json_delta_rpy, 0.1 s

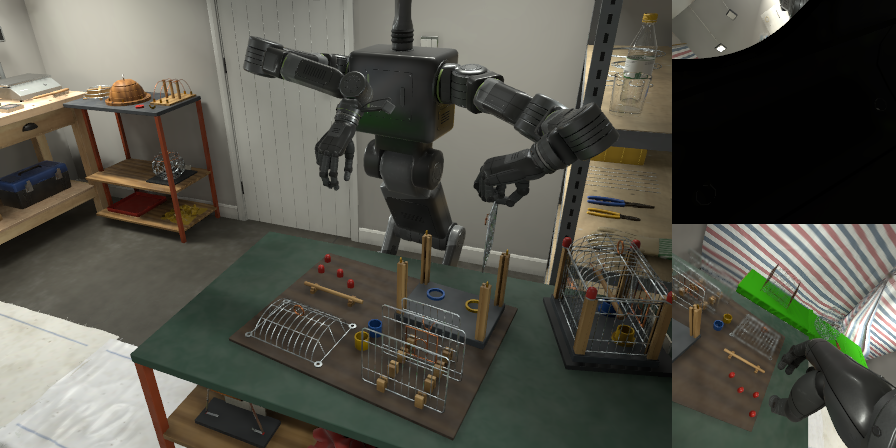R 429 76 274, 0 0 -100, 100 0 0, 41, tips 15 19 124, 24 75 125, 6 75 125, -10 40 66, -21 39 60. L 472 469 321, -11 -20 -97, -23 96 -17, 0, tips 18 -39 106, 20 -51 108, 7 -45 62, -10 -42 56, -22 -42 51. Base. Camera 1350 744 757, -71 -53 -47, -58 81 -4

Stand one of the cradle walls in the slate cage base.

{"left": {"position": {"x": -6.9, "y": 1.8, "z": -4.3}, "rotation": {"roll": -0.1, "pitch": 0.1, "yaw": -2.2}}}
